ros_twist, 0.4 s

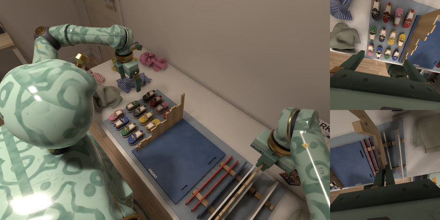R 517 -299 260, 0 -1 -100, 0 -100 1, 6. L 426 289 278, 0 0 -100, 0 -100 0, 110. Base. Camera 145 -281 799, 42 50 -76, 75 -66 -2

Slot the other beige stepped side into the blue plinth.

right_twist: {linear: {x: -0.015, y: 0.230, z: -0.115}, angular: {x: 0.00, y: 0.00, z: 0.00}}
right_gripper: {position: 0.000}
left_twist: {linear: {x: 0.000, y: 0.000, z: 0.000}, angular: {x: 0.00, y: 0.00, z: 0.00}}
left_gripper: {position: 0.110}
cmd_vel: {linear: {x: 0.000, y: 0.000}, angular: {z: 0.000}}
